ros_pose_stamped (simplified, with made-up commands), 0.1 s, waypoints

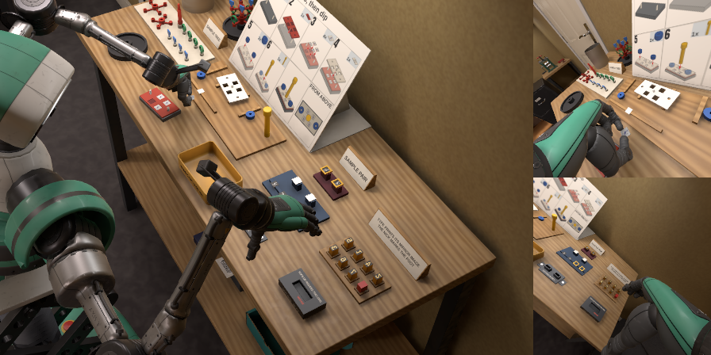R 366 -472 263, 0 0 -100, 100 0 0, 96, tips 15 -12 123, 21 106 124, 4 106 125, -13 107 122, -28 104 102. L 563 145 46, 15 -11 -98, -60 -80 -1, 5, tips 19 -33 106, 18 -59 108, 7 -46 62, -11 -43 55, -22 -42 51. Base. Camera -129 -1064 1292, 41 52 -75, 79 -61 1
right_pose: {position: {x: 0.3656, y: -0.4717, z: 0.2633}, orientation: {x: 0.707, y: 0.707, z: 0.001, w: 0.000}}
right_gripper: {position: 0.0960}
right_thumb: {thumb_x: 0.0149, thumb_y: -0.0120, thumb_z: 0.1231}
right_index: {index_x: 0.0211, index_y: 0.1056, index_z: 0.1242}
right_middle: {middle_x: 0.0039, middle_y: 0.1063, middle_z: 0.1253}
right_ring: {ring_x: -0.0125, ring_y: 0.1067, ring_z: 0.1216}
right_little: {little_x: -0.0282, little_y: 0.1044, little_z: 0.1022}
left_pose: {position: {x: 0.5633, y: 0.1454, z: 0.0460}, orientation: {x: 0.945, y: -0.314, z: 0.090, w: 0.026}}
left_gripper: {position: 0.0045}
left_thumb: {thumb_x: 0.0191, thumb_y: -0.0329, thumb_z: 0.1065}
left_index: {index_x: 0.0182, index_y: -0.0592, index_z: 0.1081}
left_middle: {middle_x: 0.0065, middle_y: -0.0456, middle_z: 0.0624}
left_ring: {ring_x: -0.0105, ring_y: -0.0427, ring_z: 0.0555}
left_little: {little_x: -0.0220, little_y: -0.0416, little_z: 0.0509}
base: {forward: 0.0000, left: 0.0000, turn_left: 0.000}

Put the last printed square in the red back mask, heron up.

right_pose: {position: {x: 0.3648, y: -0.4715, z: 0.2617}, orientation: {x: 0.707, y: 0.707, z: 0.000, w: 0.000}}
left_pose: {position: {x: 0.5428, y: 0.1696, z: 0.0431}, orientation: {x: 0.973, y: -0.216, z: 0.082, w: 0.016}}
left_gripper: {position: 0.0000}
left_thumb: {thumb_x: 0.0198, thumb_y: -0.0459, thumb_z: 0.0985}
left_index: {index_x: 0.0213, index_y: -0.0452, index_z: 0.0999}
left_middle: {middle_x: 0.0066, middle_y: -0.0456, middle_z: 0.0623}
left_ring: {ring_x: -0.0108, ring_y: -0.0430, ring_z: 0.0551}
left_little: {little_x: -0.0213, little_y: -0.0406, little_z: 0.0516}
base: {forward: 0.0003, left: 0.0004, turn_left: 0.000}
